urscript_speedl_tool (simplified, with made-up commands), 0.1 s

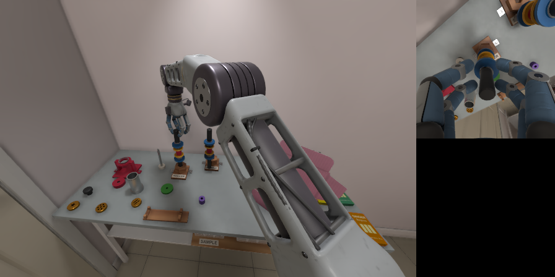R -141 330 603, 0 100 -1, 79 -1 -61, 31, tips 18 -24 146, 18 23 146, -18 22 147, -18 -21 146. Base. Camera 1360, 0 52 85, 100 0 0

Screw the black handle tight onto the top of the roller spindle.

speedl(in_tool([-0.002, -0.037, -0.001, -0.01, 0.02, -2.09]), a=5)
rq_move(188)
set_thumb([0.000, 0.000, 0.000])
set_index([0.000, 0.000, 0.000])
set_middle([0.000, 0.000, 0.000])
set_ring([0.000, 0.000, 0.000])
set_base([0.000, 0.000, 0.00])
